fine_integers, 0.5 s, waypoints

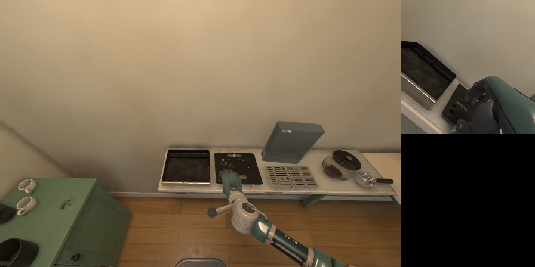R 434 -107 945, 43 4 -90, 90 11 43, 37, tips 15 21 124, 21 73 125, 4 73 125, -12 74 122, -28 76 109. Base. Head 0 47. Camera 131 1 1607, 68 0 -73, 0 -100 0
43374,-10663,94542,18574,20971,4559,3722,1507,2077,12443,2097,7288,12493,405,7310,12508,-1243,7406,12176,-2759,7588,10921,0,0,0,18,8198

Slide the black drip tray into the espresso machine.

43373,-11044,94509,18592,20977,4606,3765,1453,2020,12402,2094,7295,12490,407,7330,12514,-1245,7391,12173,-2753,7575,10921,81,3736,-22,25,8198
